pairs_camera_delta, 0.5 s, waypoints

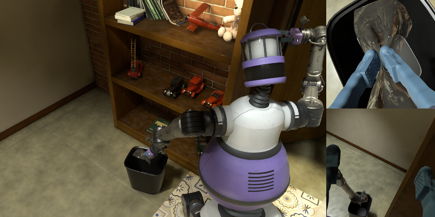R 494 -334 1169, -98 -6 17, 17 -59 79, 100. L -122 324 1808, -52 41 75, 56 -50 66, 2. Camera 1738, 2 -78 -62

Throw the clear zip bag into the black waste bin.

R: position x=-1 y=+37 z=+29 | L: position x=-1 y=+36 z=+29 rotation rx=+0.0 ry=+0.0 rz=+0.0 grip=-2
